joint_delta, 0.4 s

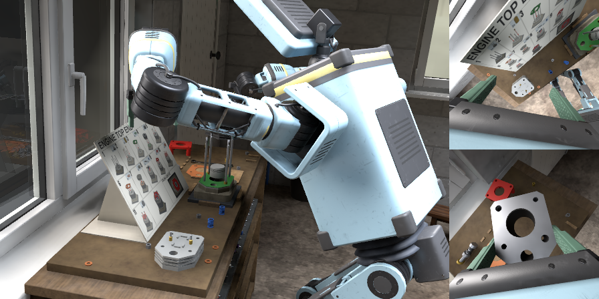R joints 127 48 -103 99 -116 71 73, 633 -299 189, 48 -15 -87, -27 -96 1, 104. L joints 147 64 -95 112 -71 104 20, 440 327 341, -1 0 -100, -51 -86 0, 110. Torso joints 364. Base. Camera -434 1259 665, 54 -79 -29, -81 -58 7

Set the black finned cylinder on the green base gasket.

R560368519533551704815490 L503502502501501502500500 T499 B500500500
